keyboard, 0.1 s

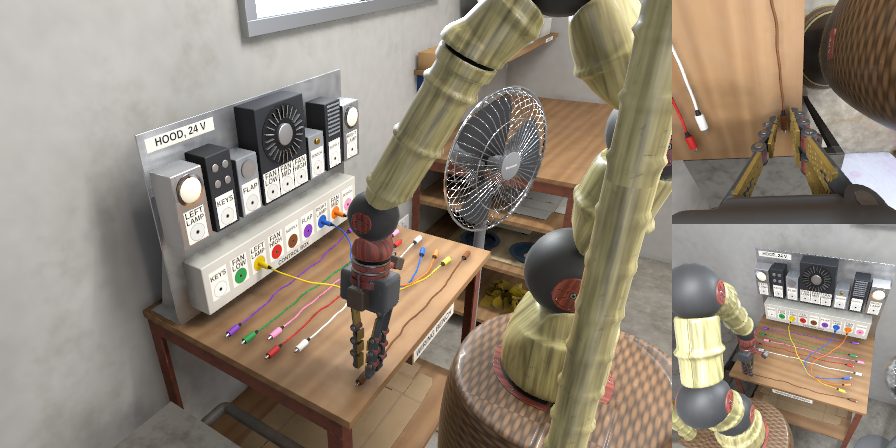R 26 640 688, -6 99 -10, 82 -1 -58, 19. Camera 679, -2 47 88, 100 4 0

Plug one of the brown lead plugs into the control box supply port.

> f4
